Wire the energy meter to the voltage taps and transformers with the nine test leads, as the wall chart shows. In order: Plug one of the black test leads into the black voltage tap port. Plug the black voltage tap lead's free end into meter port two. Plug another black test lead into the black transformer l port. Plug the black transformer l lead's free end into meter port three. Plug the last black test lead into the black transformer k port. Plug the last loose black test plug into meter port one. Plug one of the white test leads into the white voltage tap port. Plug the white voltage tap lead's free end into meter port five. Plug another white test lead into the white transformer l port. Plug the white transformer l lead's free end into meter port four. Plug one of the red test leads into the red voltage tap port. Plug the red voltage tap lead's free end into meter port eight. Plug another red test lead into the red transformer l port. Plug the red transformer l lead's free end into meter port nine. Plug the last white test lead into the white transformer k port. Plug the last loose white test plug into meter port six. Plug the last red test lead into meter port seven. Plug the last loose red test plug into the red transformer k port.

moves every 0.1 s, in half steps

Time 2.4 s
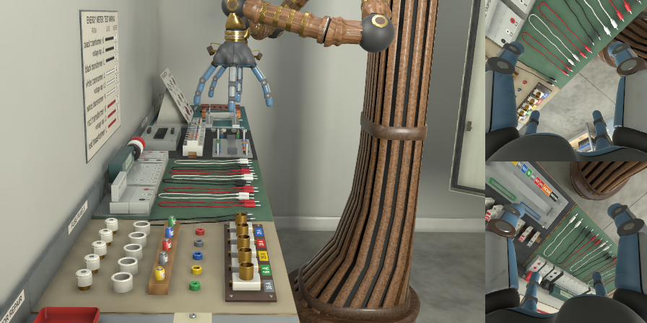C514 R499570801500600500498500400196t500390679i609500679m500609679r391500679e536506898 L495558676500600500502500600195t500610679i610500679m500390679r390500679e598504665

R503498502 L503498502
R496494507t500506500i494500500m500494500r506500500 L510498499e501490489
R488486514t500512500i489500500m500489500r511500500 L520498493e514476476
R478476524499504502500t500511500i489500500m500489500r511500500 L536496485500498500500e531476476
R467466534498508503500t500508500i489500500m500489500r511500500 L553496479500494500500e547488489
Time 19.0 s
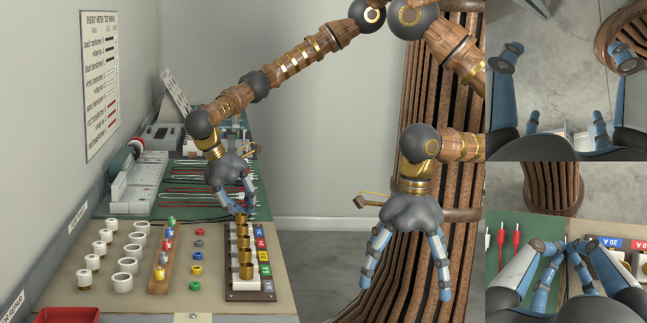C514 R507629628547588507449533421013t500486678i512500677m502519678r482498678e513552719 L592625525500600500452500588195t500610679i610500679m500390679r390500679e686561572

Rt500502499i498500499m498496498r504502498
Rt500502499i498500499r505502498
Rt500502499i498500499m498495498r505502498
hold
hold
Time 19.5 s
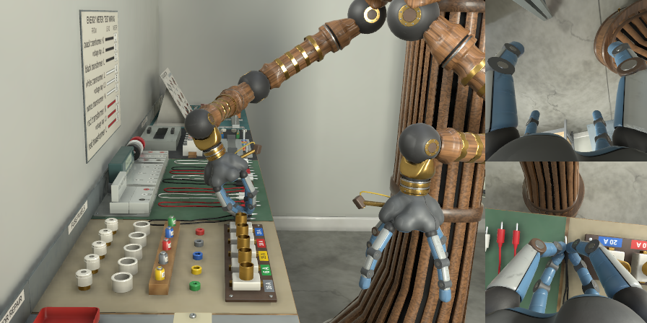C514 R507629628547588507449533421011t500487677i511501676m502518678r483498677e513553720 L592625525500600500452500588195t500610679i610500679m500390679r390500679e686561572

Ri498499499
hold
hold
Rt500499500i501499500m498499499r501503499
R502500501501500498500
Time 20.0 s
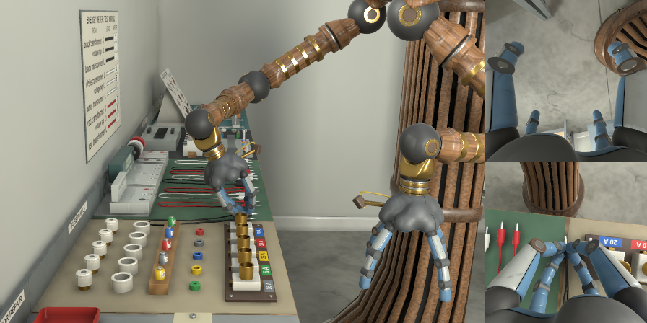C514 R507629628547588507449533421012t500487677i511501676m502519678r483498677e513553720 L592625525500600500452500588195t500610679i610500679m500390679r390500679e686561572

R497500501502500488500t500497501i504499501m498500500r500502500
R493502501503500479500t500495501i507500502m498501501r498502501
R493506501505500475500t500494501i508500502m498502501r497502501
R495508502505500475500i506500502r496503502
R496510503503500479500
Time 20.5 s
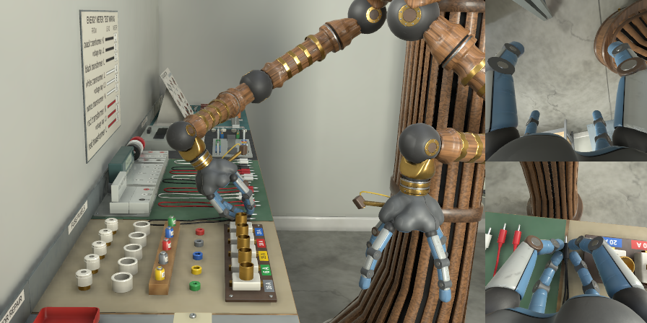C514 R506630628564576510457546422021t500480678i520500679m501521679r479499679e514551709 L592625525500600500452500588195t500610679i610500679m500390679r390500679e686561572

R497508501501500487500i501500500m498500500r500502500
R499506502501500494500t500505498i492500496m499492496r509501496
Rt500512494i482500490m500482490r518500490
Rt500518490i474500484m500474484r526501484
R503496502t500513492i480500487m499480487r521502486
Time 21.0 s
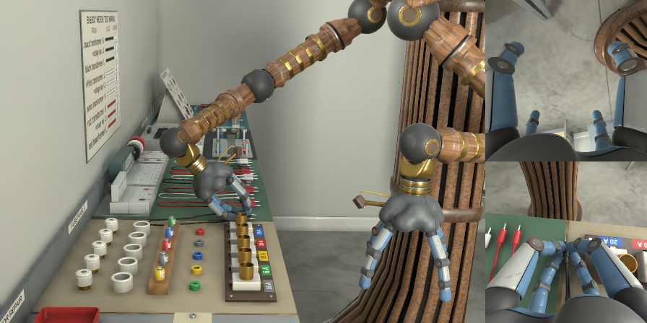C514 R505630628568573510460548422010t500486676i513500675m503515676r485497676e515550703 L592625525500600500452500588195t500610679i610500679m500390679r390500679e686561572

R503494502t500511493i483500490m496482489r519504488
R503490504t500512493i482499489m496481488r520504487
R502484505t500513492i480499487m496479487r522504486
R500478509
R494474515
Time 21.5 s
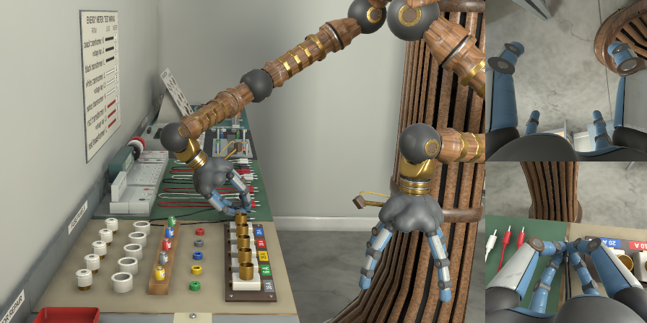C514 R505627629567573510459548423009t500486676i513501675m503515676r485497676e514550706 L592625525500600500452500588195t500610679i610500679m500390679r390500679e686561572

R488470518
R477470521m495479487r522505486
R474474522
R485484515
hold
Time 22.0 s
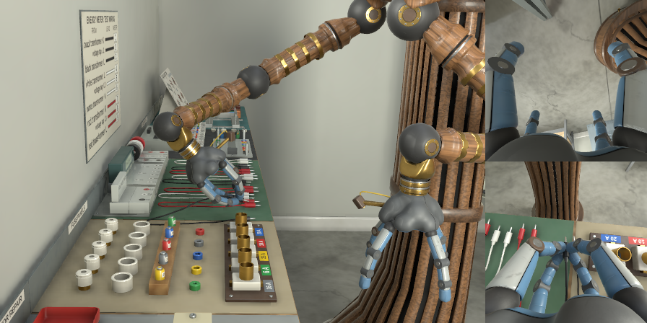C514 R500621633568573510459548422009t500486676i513501675m502515676r485497676e512547709 L592625525500600500452500588195t500610679i610500679m500390679r390500679e686561572

hold
R502496501i480498487m494479486r522506485
R497484501e493486496
R490470501499500502500e489480499
R476460498498500508500e486474501
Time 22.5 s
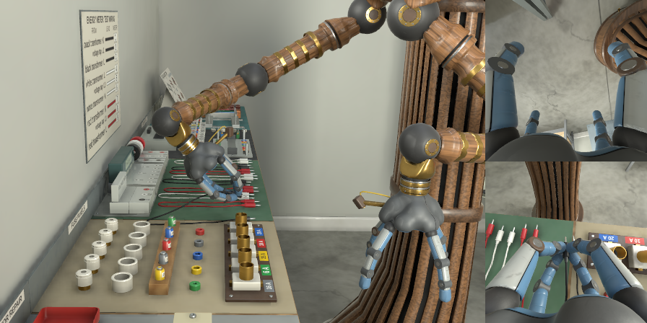C514 R498617633567574510459548422009t500486676i513501675m502515676r485498676e510545710 L592625525500600500452500588195t500610679i610500679m500390679r390500679e686561572

R462456495498500515500
R455458495498502524500
R452464496497504530500
R449468497495502534500i480497487m493479486r522507485
R449470497494502536500
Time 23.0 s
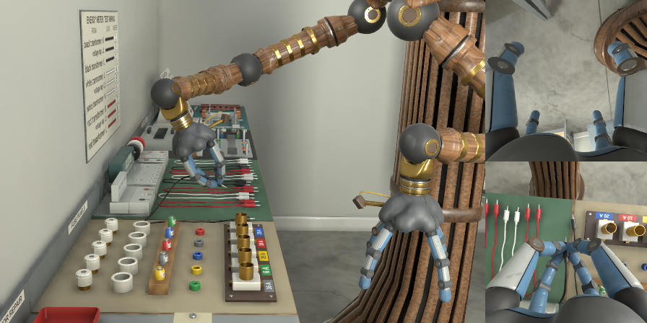C514 R483608631545589506447533422009t500486676i513501675m502515676r485498676e505538715 L592625525500600500452500588195t500610679i610500679m500390679r390500679e686561572

R449472497496504537500e483472527
R450476500496502537500e485472528
R448478503496502537500e487478527
R449480506494504536500i480496487m492479486r523508485e487482527
R447482509494504536500
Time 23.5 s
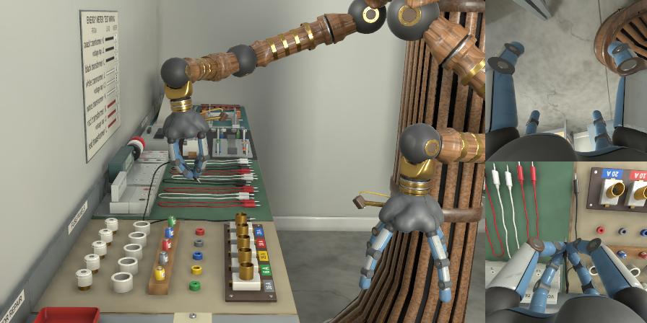C514 R467602631513599502437510423009t500486676i512500675m502515676r485498676e501531724 L592625525500600500452500588195t500610679i610500679m500390679r390500679e686561572

R447484509496502537500
R448488512497502535500t500511493i483496489m492481488r520509487
R448490515496502537500t500513492i481496487m492479486r523509485
R448492519496502537500t500508495i488496492m491486491r516509490
R448496519494502536500t500509494i486496491m491484490r518509489e498496533
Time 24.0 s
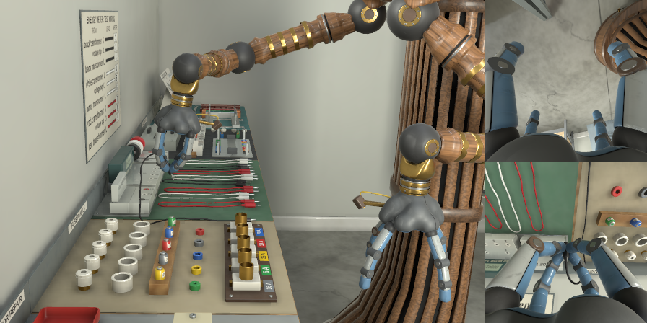C514 R451600634479598498436485424010t500486676i512500675m501515676r484498677e500530733 L592625525500600500452500588195t500610679i610500679m500390679r390500679e686561572

R447502521494504536500t500508495i488496493m491485491r516509490e499498531
R448508524496504537500t500509494i486496491m492483489r519509488
R448522524497502535500t500511493i484496489m492480487r522509486
R448536524497502530500t500513492i481496487m492478485r524508483
R460546519497502519500i481496488
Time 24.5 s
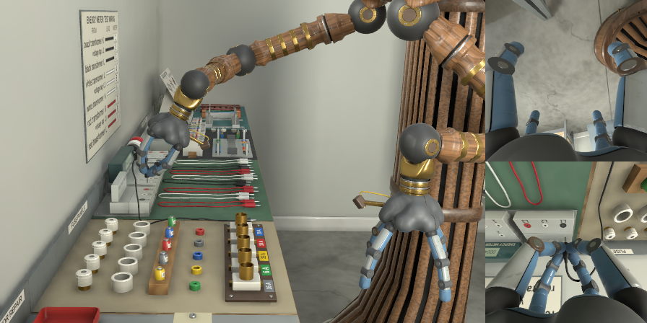C514 R435606640451587496442464427009t500487675i512500675m501515676r484498676e501532741 L592625525500600500452500588195t500610679i610500679m500390679r390500679e686561572

R474550513498500508500i480500487m499477486r524502485e509522500
R491544509e507518495
R497528505e506512494
R503514502t500513492e503506495
R503504502
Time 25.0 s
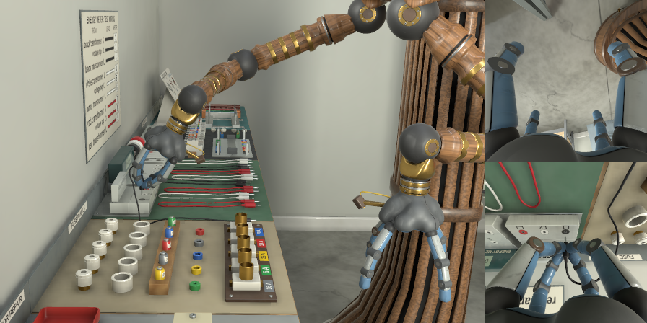C514 R432614641450586496443463427009t500486675i512501675m502515676r485497676e503536741 L592625525500600500452500588195t500610679i610500679m500390679r390500679e686561572

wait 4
R501498503
hold
hold
hold
R502504501
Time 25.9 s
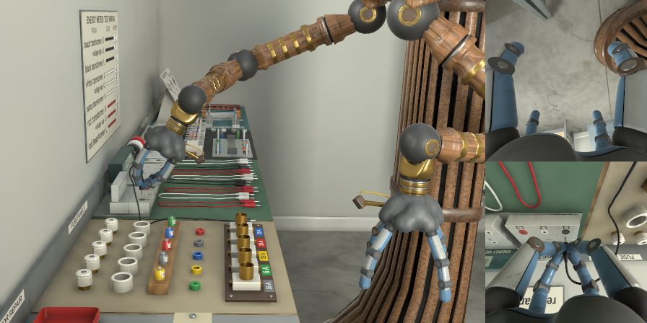C514 R432614641450586496443463427009t500486675i512501675m502515676r485497676e503536741 L592625525500600500452500588195t500610679i610500679m500390679r390500679e686561572

R502512501499500497500
R503514502
R503510502
R503510502
R501508503
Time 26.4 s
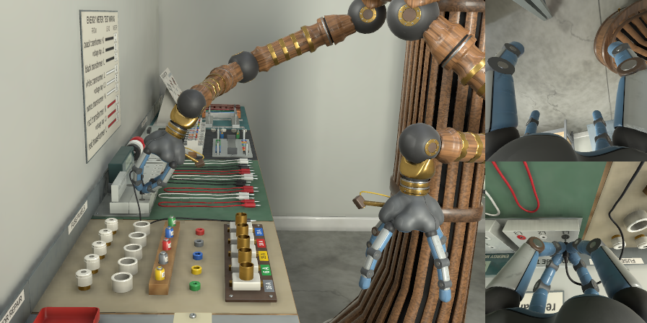C514 R432618641451587495442464427009t500486675i512501675m502515676r485497676e504538740 L592625525500600500452500588195t500610679i610500679m500390679r390500679e686561572

R501504503
hold
hold
hold
hold
R501504503
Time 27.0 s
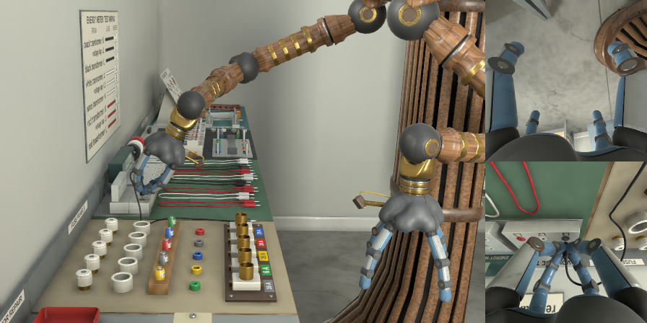C514 R432619641451587495442464427009t500486675i512501675m502515676r485497676e504539740 L592625525500600500452500588195t500610679i610500679m500390679r390500679e686561572

R501508503
R502510501
R502514501
R501518503
R501516503
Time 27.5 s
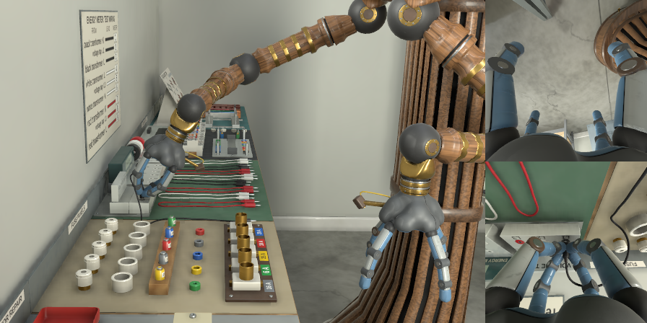C514 R432621641451587495442463427009t500487675i512501675m502515676r484498676e504540739 L592625525500600500452500588195t500610679i610500679m500390679r390500679e686561572

R503516504498500499500
R503520504
hold
hold
hold
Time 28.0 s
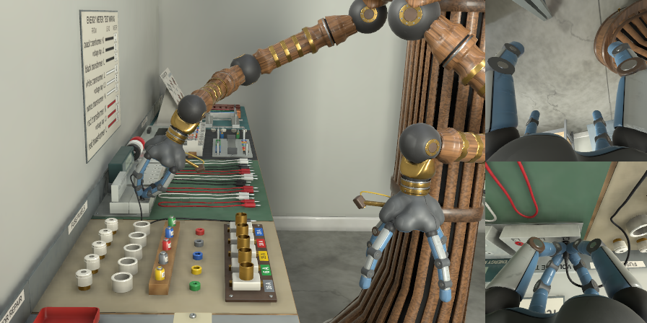C514 R432621641451587495442463427008t500487675i512502675m502515676r484498676e505541740 L592625525500600500452500588195t500610679i610500679m500390679r390500679e686561571

R501518503
R501522503
R501524503
hold
hold
R499512502t500509494i483498489m498480487r521502487
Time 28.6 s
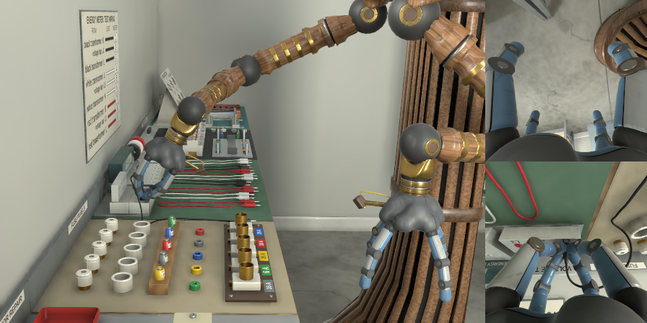C514 R432623641451587495442463427008t500488675i512502674m502515676r484498676e505541739 L592625525500600500452500588195t500610679i610500679m500390679r390500679e686561571

R499508502t500499499i496498497m498493495r508502495
R501506503t500488503i512498503m497508501r492502501
R502504501t500484504i517499504m497514503r487502502
R503498502t500485504i519499505m497515504r486502503
R507490504t500484505m499509502r491501502
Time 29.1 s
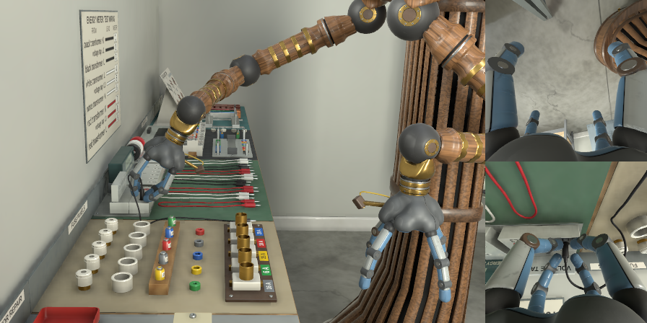C514 R432622641451587495442463427029t500479675i524501677m500527678r474500678e505541739 L592625525500600500452500588195t500610679i610500679m500390679r390500679e686561572

R507482504t500485505i510499503m500503501r497500501
R506472501t500495504i501499502m501497500r503500500
R507454499t500506498i491500496m501491496r509500496
R512436500500498496500t500523489i471500485m500473485r527500485e484466505
R527426492502498485500t500503500i498500500m500500501r501500501
